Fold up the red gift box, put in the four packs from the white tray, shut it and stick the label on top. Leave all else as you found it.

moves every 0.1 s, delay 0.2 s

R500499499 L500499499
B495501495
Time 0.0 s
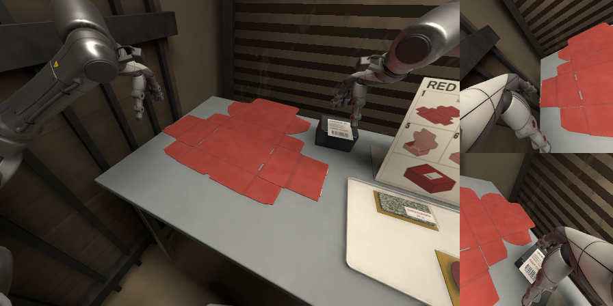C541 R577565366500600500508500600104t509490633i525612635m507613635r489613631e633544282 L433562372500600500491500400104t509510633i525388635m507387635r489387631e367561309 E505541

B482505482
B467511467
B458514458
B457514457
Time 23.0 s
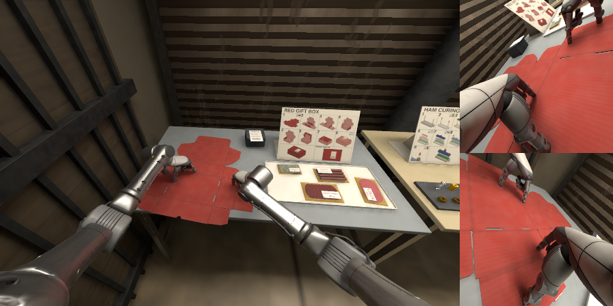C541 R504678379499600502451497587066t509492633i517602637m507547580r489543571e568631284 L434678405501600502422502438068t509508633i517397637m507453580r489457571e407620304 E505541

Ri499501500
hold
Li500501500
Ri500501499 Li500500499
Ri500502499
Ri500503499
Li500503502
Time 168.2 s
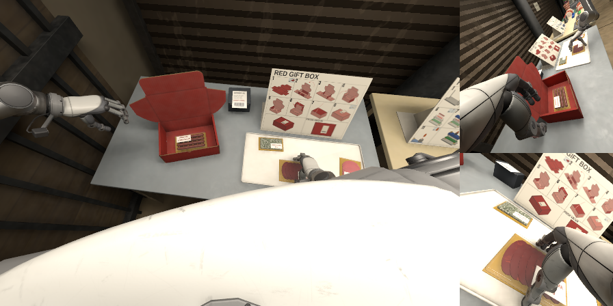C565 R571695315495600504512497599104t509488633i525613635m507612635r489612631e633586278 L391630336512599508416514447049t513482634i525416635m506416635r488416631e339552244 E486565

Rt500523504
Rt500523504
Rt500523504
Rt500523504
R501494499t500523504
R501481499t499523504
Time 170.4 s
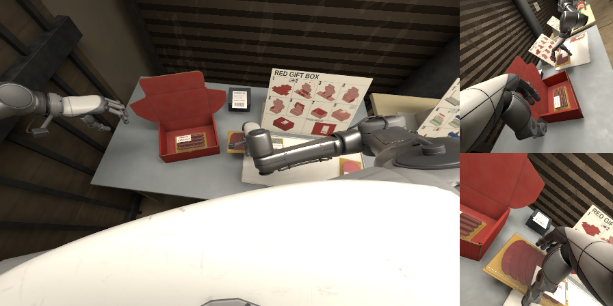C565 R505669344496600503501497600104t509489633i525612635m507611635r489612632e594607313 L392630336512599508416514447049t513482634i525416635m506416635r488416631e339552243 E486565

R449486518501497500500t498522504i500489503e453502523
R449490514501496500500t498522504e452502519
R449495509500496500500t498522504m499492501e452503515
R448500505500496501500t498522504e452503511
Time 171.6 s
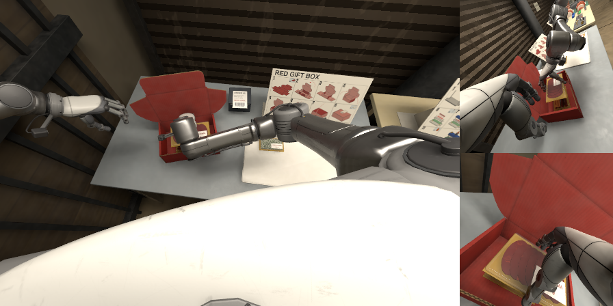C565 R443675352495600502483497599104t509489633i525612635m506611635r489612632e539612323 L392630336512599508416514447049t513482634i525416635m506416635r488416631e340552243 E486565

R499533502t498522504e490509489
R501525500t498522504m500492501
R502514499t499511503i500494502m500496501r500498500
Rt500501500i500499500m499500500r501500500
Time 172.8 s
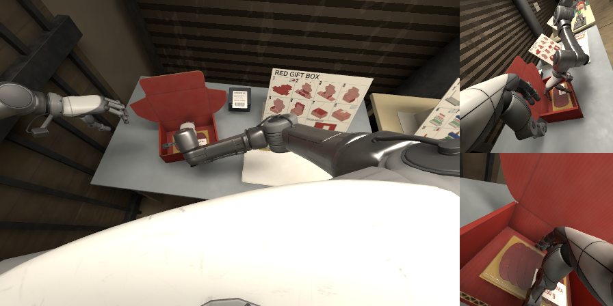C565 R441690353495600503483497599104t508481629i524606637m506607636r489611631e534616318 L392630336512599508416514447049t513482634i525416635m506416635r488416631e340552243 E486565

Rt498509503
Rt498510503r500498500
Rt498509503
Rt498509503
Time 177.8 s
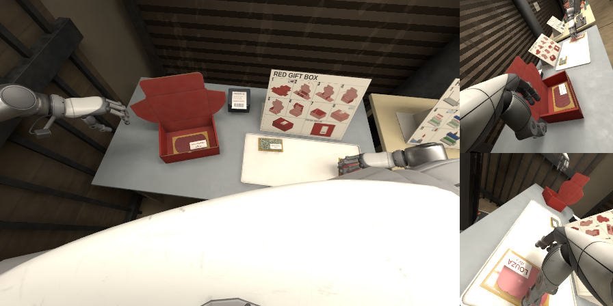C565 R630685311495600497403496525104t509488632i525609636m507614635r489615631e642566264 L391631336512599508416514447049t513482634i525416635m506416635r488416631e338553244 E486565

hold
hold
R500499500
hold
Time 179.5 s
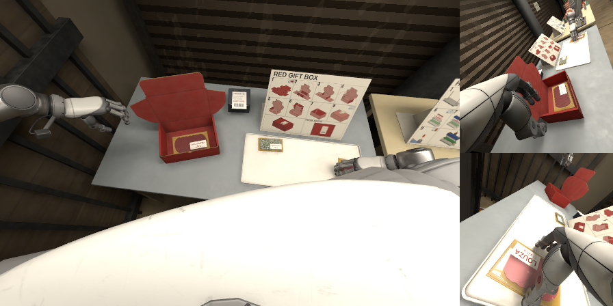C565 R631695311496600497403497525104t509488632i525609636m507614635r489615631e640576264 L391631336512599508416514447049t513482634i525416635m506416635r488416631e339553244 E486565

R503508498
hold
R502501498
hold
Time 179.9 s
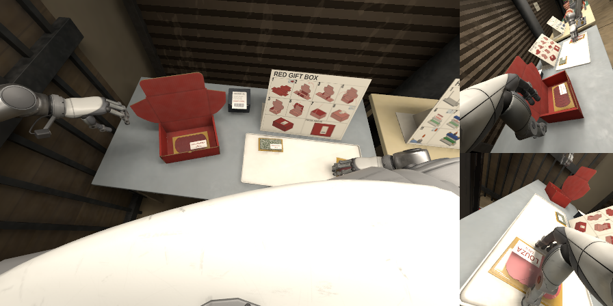C565 R631697311496600497403497525104t509489632i525609636m507614635r489615631e639578265 L391631336512599508416514447049t513482634i525416635m506416635r488416631e339553244 E486565

R500500499t501506501i500502499m500498500r500497500
Rt501509502i500498500m500494501r500494500
Rt501509501i500495499m500491501r500491500
Rt500503501i500505499m500489501
Rm500494501r500494500
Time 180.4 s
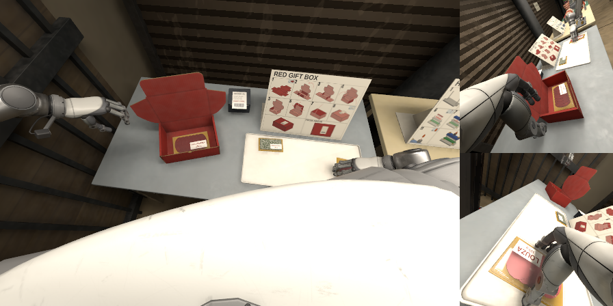C565 R631697311496600497403497525102t509491633i525607637m507612635r489610631e639578265 L391631336512599508416514447049t513482634i525416635m506416635r488416631e339553244 E486565

Rm500494500r500499500
Rt500506501i500497500m500499500r500498501
Rt501515503i500494502m500497501r500497501
Rt501523503i500491502m500494501
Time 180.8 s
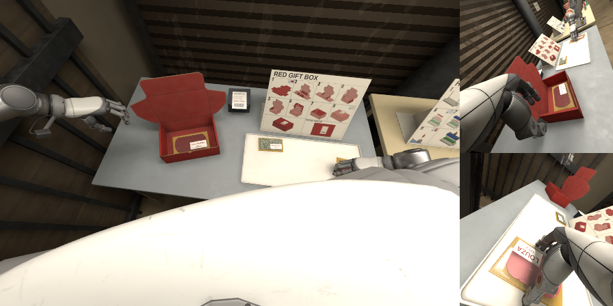C565 R631697311496600497403497525100t509491633i525610636m507606635r489606631e639578265 L391632336512599508416514447049t513482634i525416635m506416635r488416631e339553244 E486565

Rt501525503m500493501
Rt500523502i499492501m500492500
Rt500522502r500496501
Rt500522502i499492502
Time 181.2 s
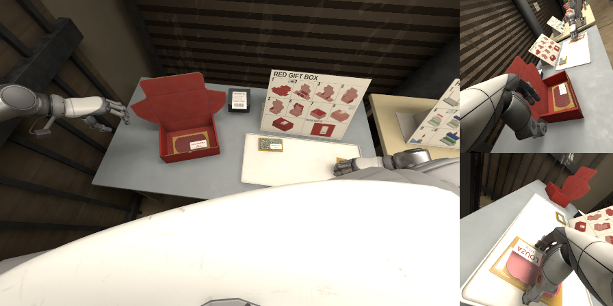C565 R631697311496600497403497525096t509494634i525607636m507607635r489606631e639578265 L391631336512599508416514447049t513482634i525416635m506416635r488416631e339553244 E486565

Rt500522502
Rt500522502i500492502
R500499498t500522502
R500488499t500522502r500497500
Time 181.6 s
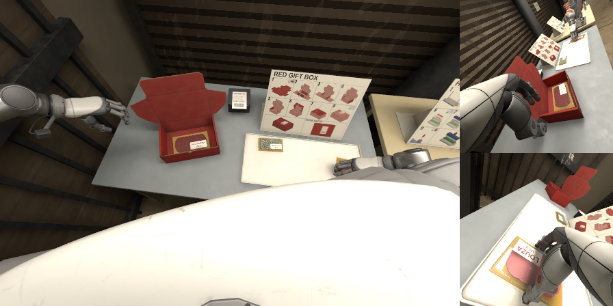C565 R631697311497600497403497525096t509494634i525607636m507606635r489606632e639578265 L391631336512599508416514447049t513482634i525416635m506416635r488416631e339553244 E486565

R499475499t500522502
R493464501501501500500t500521502i499491502
R485459503t499521502r500495501
R476458506500502501500t499521502
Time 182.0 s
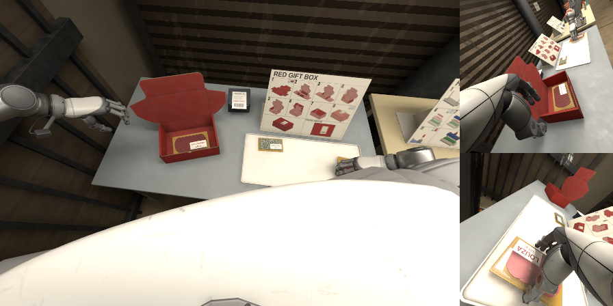C565 R631690311497600497403497525096t509495634i525607636m507606635r489606631e642569263 L391631336512599507416514447049t513482634i525416635m506416635r488416631e339553244 E486565

R468461508500503501500t499521502
R460471511500505501500t499521502i500491502r500496500
R454481513500505501500t499521502
R450489514500505501500t499521502
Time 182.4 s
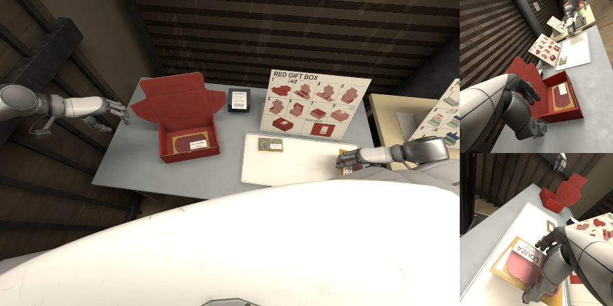C565 R620674314497600497404498528096t509495634i525607636m507606635r489606631e644552265 L391631336512599507416514447049t513482634i525416635m506416635r488416631e339553244 E486565

R447493514500505500500t499521502r500495501
R446495514501505500500t499521502
R446495515501506501500t499521502
R446495515500506501500t499521502
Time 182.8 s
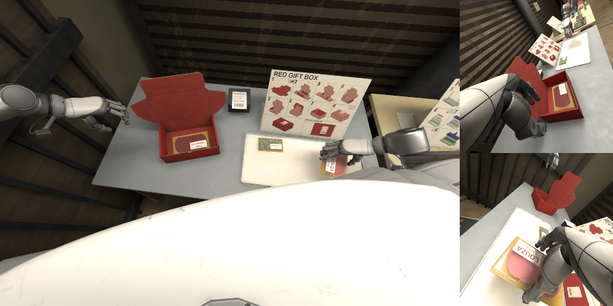C565 R598670320497600497407498536096t509495634i525607636m507606635r489606631e644552269 L391631336512599507416514447049t513482634i525416635m506416635r488416631e339553244 E486565

R446495515500505501500t499521502r500496500
R446495515501505501500t499521502
R447495515501505501500t499521502
R447494515500505500500t498521502r500495501
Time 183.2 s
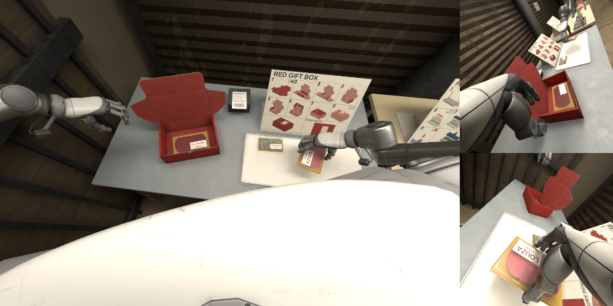C565 R575669327496600497410498544096t509495634i525607636m507606635r489606631e641557278 L391631336512599508416514447049t513482634i525416635m506416635r488416631e339553244 E486565

R447494515500505500500t498521502
R446494515501506501500t498521502
R446495514501506501500t498521502
R446495514500505500500t498521502
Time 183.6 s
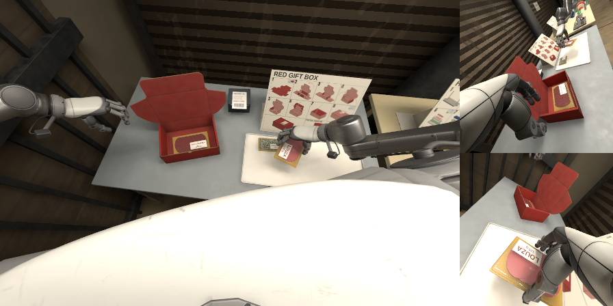C565 R553667334496600498414498551096t509495634i525607636m507606635r489606631e634562294 L391631336512599507416514447049t513482634i525416635m506416635r488416631e339553244 E486565

R447494515500505500500t498521502
R447494515501505500500t498521502
R447495514501505500500t498521502
R446495514501505500500t498521502
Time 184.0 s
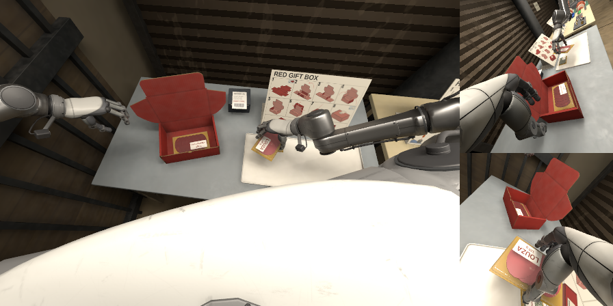C565 R530666340496600498418497558096t509495634i525607636m507606635r489606631e623570310 L391631336512599508416514447049t513482634i525416635m506416635r488416631e339553243 E486565

R447495515500506500500t498521502e460521532
R447495515500506501500t498521502e458518531
R447495514501506501500t498521502
R448496513501507500500t498521502r501496501
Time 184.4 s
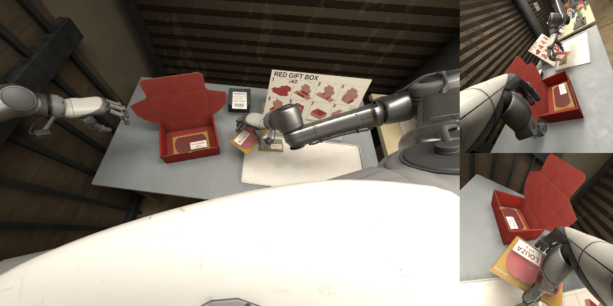C565 R507664347496600498424498564096t509495634i525607636m507606635r489606631e607579323 L392631336512599508416514447049t513482634i525416635m506416635r488416631e339553243 E486565

R448497511501508500500t498521502
R449499508501510500500t498521502e451522516
R451501505501512501500t497521502r500496500e449523512
R452504502501514501500t497521502m499493501r500497500
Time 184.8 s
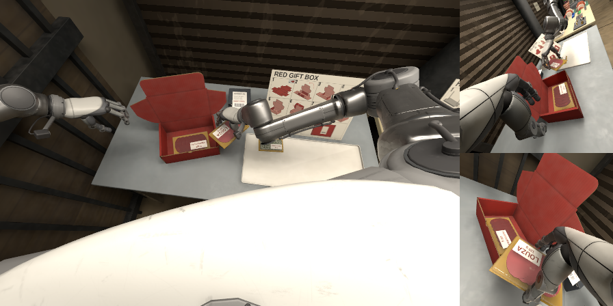C565 R485664352496600499431498572096t509495634i525607636m507606635r489606632e587588331 L392631336512599508416514447049t513482634i525416635m506416635r488416631e339553243 E486565

R454506500501515500500t497521502r500496500
R455508497501517500500t497521502
R455509496501519500500t497521502e442527492
R456511495501519501500t497521502r500495501e441523489
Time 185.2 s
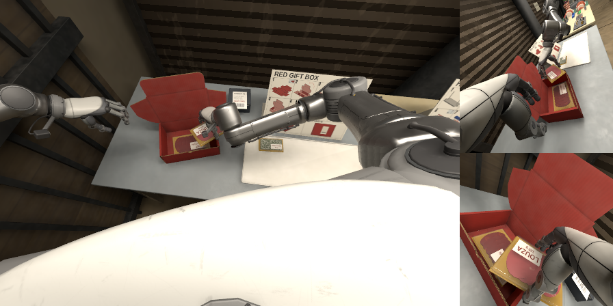C565 R464666353495600500448498585096t509495634i525607636m507606636r489606631e565600332 L392631336512599508416514447049t513482634i525416635m506416635r488416631e340553243 E486565

R460513496501517501500t497521502e444519486
R471520498501512500500t497521502
R482527501501507500500t497521502m500493500r500496500
R491533502t497521502
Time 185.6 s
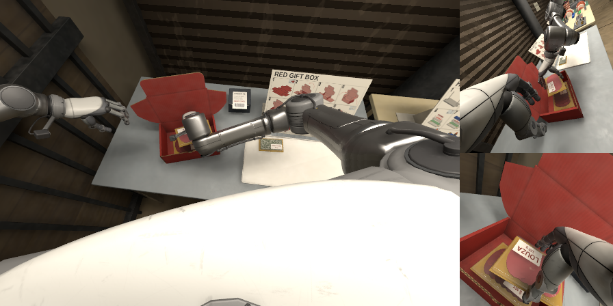C565 R446672352495600501471498596096t509495634i525607636m506606636r489606631e543609326 L392632336512599508416514447049t513482634i525416635m506416635r488416631e340553243 E486565

R496534502500501501500t497521502e485510488
R499527502t497521502r500495501e489507492
R501518501t498516501i499493501m500495500r500496501
R502509499t499505501i500498501m500498500r500499500
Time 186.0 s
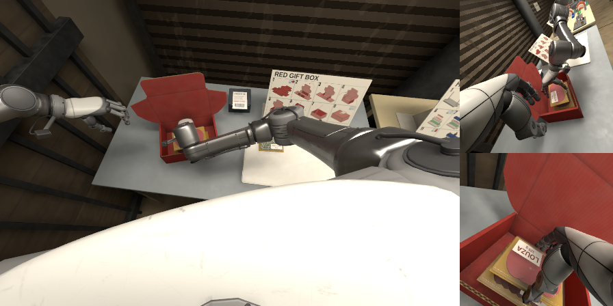C565 R441685353496600501475498597096t509495634i525607636m507606636r489606631e536613321 L392632336512599508416514447049t513482634i525416635m506416635r488416631e340553243 E486565

Rt500499500i500501500m500501500r500501500
hold
Ri500501499m500501500r500501500
Rt500500501i500501499m500501500r500501500
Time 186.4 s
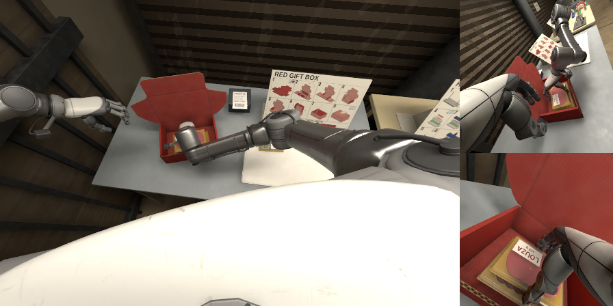C565 R441689353495600502475497597099t509493633i525608636m507607635r489607631e536614320 L392632336512599508416514447049t513482634i525416635m506416635r488416631e340553243 E486565

Rt500498500i500504498m500503500r500503500
Rt500497499m500503500r500503500
Ri500502499
Ri500499501
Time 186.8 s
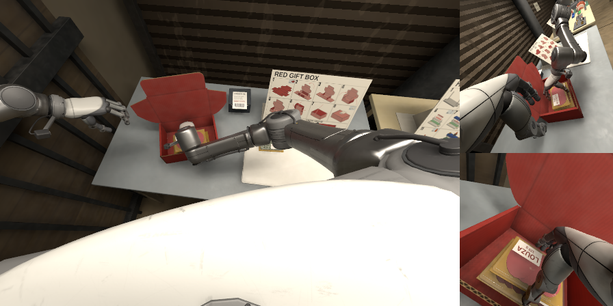C565 R442689353495600502475497597103t509491633i525611635m507610636r489609631e536614320 L392632336512599508416514447049t513482634i525416635m506416635r488416631e340553243 E486565

Rt500499500i500499501m500502500r500502500
Rt500499500i500500501m500503499r500504499
Ri500501500
Rr500502500
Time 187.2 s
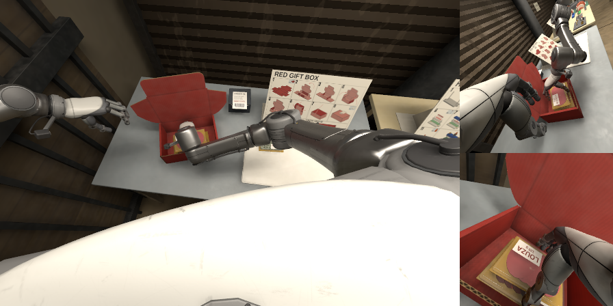C565 R442689353495600502475497597104t509489633i525611635m507612635r489612631e536614320 L392632336512599508416514447049t513482634i525416635m506416635r488416631e340553243 E486565

Ri500501499
hold
hold
hold
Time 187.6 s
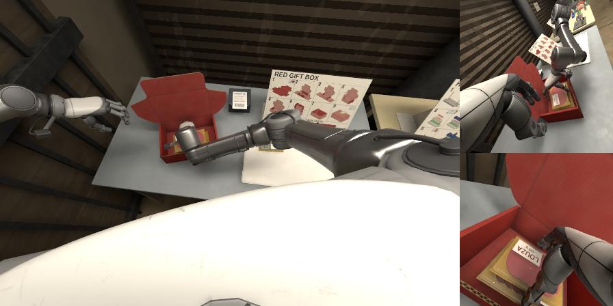C565 R442689353495600502475497597104t509489633i525610636m507614635r489615631e536614320 L392632336512599508416514447049t513482634i525416635m506416635r488416631e340553243 E486565

Ri500505498
hold
Ri500505498
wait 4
R502499500
hold
hold
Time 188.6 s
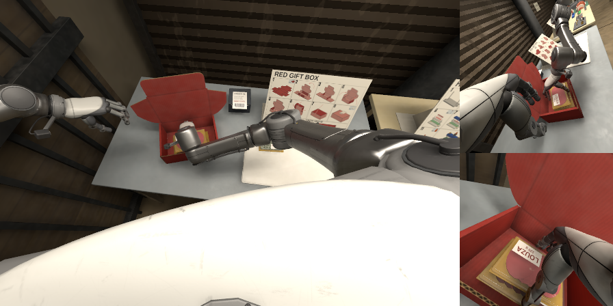C565 R442689353495600502475497597104t509489632i524609636m507614635r489615631e536614320 L392632336512599508416514447049t513482634i525416635m506416635r488416631e340553243 E486565

hold
R501478498
R502458497t500502501i501502500m500499501r500497500e507487514
R508453497500501500500t501505501i501498500m500495501r500493500e511485516
R515459498500502500500t501508501i500494500m500492501r500491500e515488514
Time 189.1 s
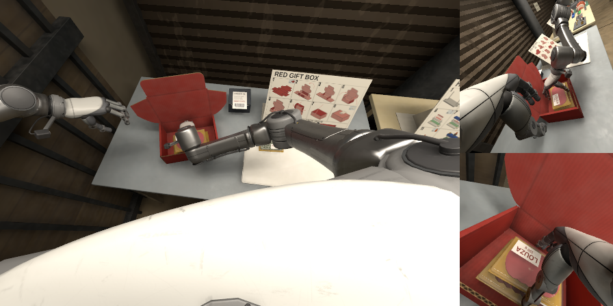C565 R442683353495600502475497597104t509489633i524609636m507614635r489614631e539612323 L392632336512599508416514447049t513482634i525416635m506416635r488416631e340553243 E486565

R530470499500504500500t502510501i500496500m500490500r500494500e526492510
R544480501500505500500t501504500i500497500m500496500r500494500e537495505
R553487502499506500500t498486495i500497500m500496500e545497501
R556490503499507500500t498484494e547496499
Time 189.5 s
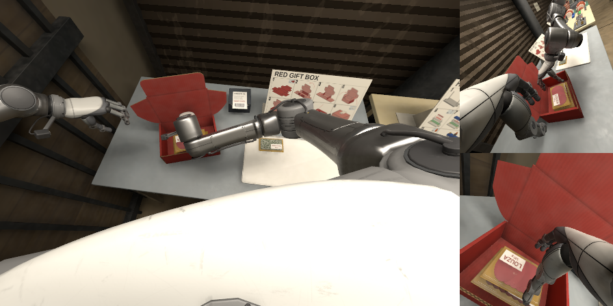C565 R451668353495600502479496598090t510498634i525605636m507604635r489605631e551608327 L392631336512599508416514447049t513482634i525416635m506416635r488416631e340553243 E486565

R557493502499507500500t499491497e547495496
R557496501500506500500t500503503e547494493
R556501499500505500500t501508504e547494490
R555504497499505500500t501511503e546493488
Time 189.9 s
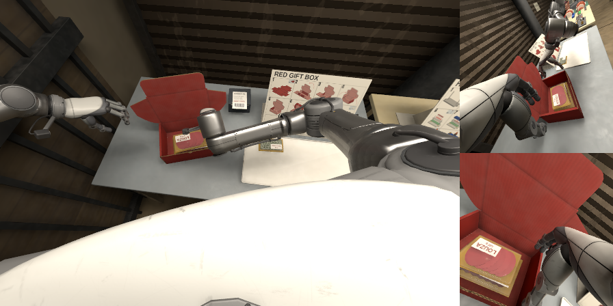C565 R473665354494600502489497599100t508485631i525602636m507602636r489602631e571606325 L392632336512599508416514447049t513482634i525416635m506416635r488416631e340553243 E486565

R555507496499505499500t502511501e545492485
R555510495500504499500t500501500i500499500m500499500e544491483
R555513494500503500500t499505501i500494500m500497500e543490480
R555514494500503500500t500501500i500500499m499500500e542489479
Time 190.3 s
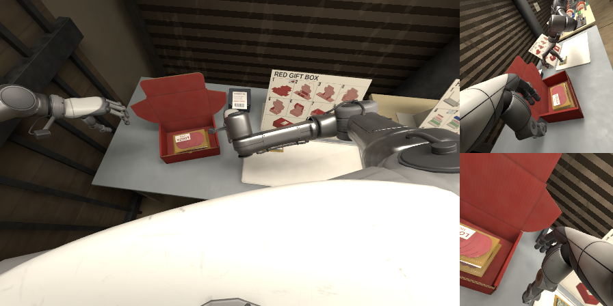C565 R496667353494600502496498600087t510498634i525601636m507602636r489602631e591603319 L392632336512599508416514447049t513482634i525416635m506416635r488416631e340553243 E486565

R554515494500503500500m500501500e539487478
R552516494500503500500t500500499i500503500e535487478
R550518494500503500500t500502499e531487479
R548521494500503500500t500504501i500496501m500498500e526489479
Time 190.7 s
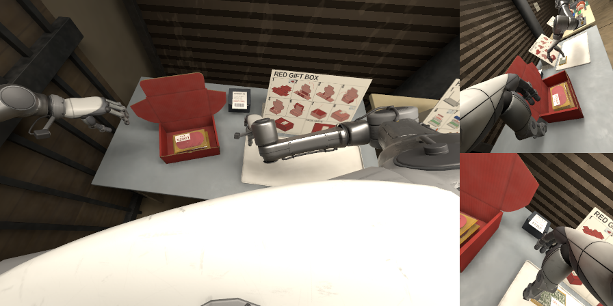C565 R519673351494600502500497600086t510499634i525601635m506601636r489602631e608598309 L392631336512599508416514447049t513482634i525416635m506416635r488416631e339553243 E486565

R546523495500503500500t500499500i500500499m500500499e522491480
R541522495500503500500t500500499i500501500m500501500e517494482
R525514496t500500499m500501500
R509505498
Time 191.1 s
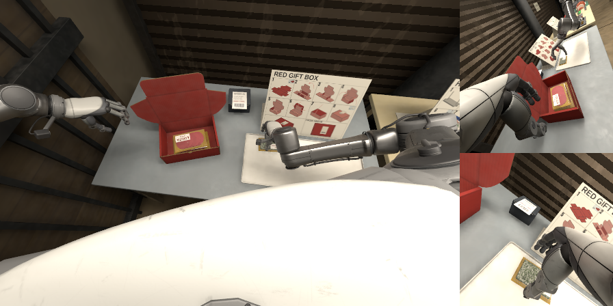C565 R539682349494600503504498600083t510501634i525600635m507600635r489602631e618594300 L392631336512599508416514447049t513482634i525416635m506416635r488416631e339553243 E486565

hold
hold
hold
hold
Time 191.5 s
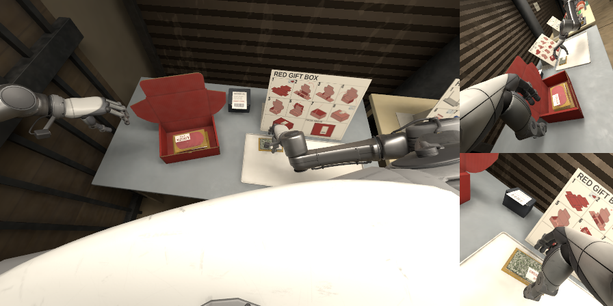C565 R543685349494600503505498600084t511501634i525601636m507601635r489602631e619594299 L392632336512599508416514447049t513482634i525416635m506416635r488416631e339553243 E486565

hold
R500499499
hold
hold
hold
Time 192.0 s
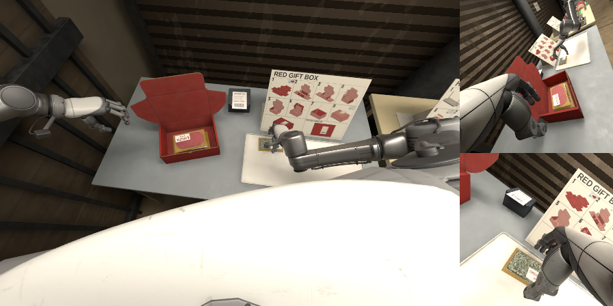C565 R543685349495600503505498600084t511501634i525601636m507601635r489602631e619594299 L391631336512599508416514447049t513482634i525416635m506416635r488416631e339553243 E486565

R500509505
R501519509500501500500
R500522506
R501519501
R500511495
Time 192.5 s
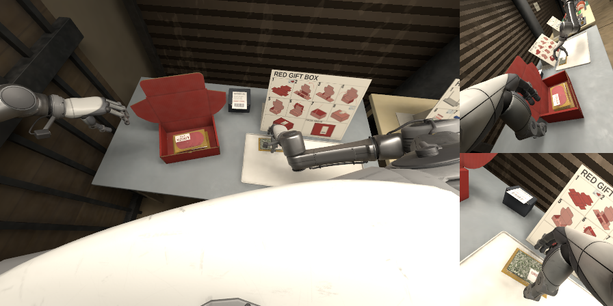C565 R543690351495600503506498600084t511501634i525601636m507601635r489602631e616597299 L392631336512599508416514447049t513482634i525416635m506416635r488416631e339553243 E486565

R500504491e499503499
R500500489e500501499
R500500490e500501498
R500505496
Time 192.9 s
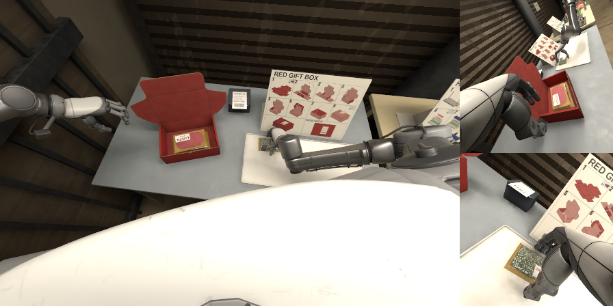C565 R542694349495600503506498600084t511501634i525601636m507601635r489602631e616599298 L392631336512599508416514447049t513482634i525416635m506416635r488416631e339553243 E486565

R500509503
R501508504
hold
Rt501506501i500498500m500497501r500496500
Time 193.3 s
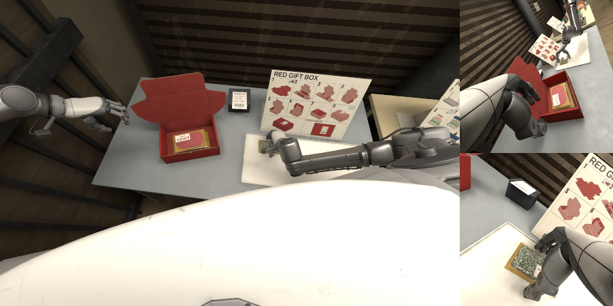C565 R542697349495600503506498600085t510499633i525601636m507601635r489602631e615601297 L392632336512599508416514447049t513482634i525416635m506416635r488416631e339553244 E486565

Rt502510501i500494500m500494501r500492500
R501502499t502513501i500491500m500490501r500490500
Rt501509501i500496500m500494500r500497500
Rt500509500i500498500m500498499r500498500
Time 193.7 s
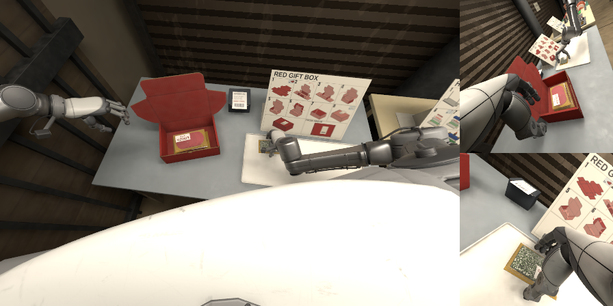C565 R542697349495600503506498600080t511502634i525597636m507598635r489596631e615601298 L392632336512599508416514447049t513482634i525416635m506416635r488416631e339553244 E486565

Rt501517500i500494500m500498500r500498500
Rt501522499i499490500m500496500
Rt501521499r500497500
Rt501522498i499489499m500493499r500496500
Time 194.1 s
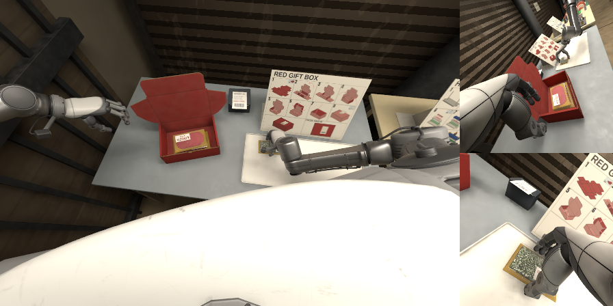C565 R542696349495600502506498600071t511507634i525593636m507594635r489593631e615601298 L392632336512599508416514447049t513482634i525416635m506416635r488416631e339553244 E486565

Rt501522498i500488499
Rt501522498
Rt501523499
Rt501523499m500495500
R501495499t501523499
R501483499t501523499
R496472500t501523499i499489500e506487507
R487467501501499500500t501522499e501488512
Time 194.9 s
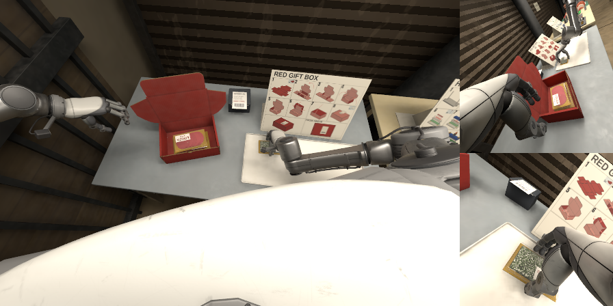C565 R542695349495600502506498600070t511507634i525593635m507593635r489593631e616599297 L392632336512599508416514447049t513482634i525416635m506416635r488416631e339553244 E486565

R475467502500498500500t501522499e493494516
R463467503500498500500t501522498e484501520
R455471503500497500500t500522498e476507523
R452474504500497500500t500522498e470510525
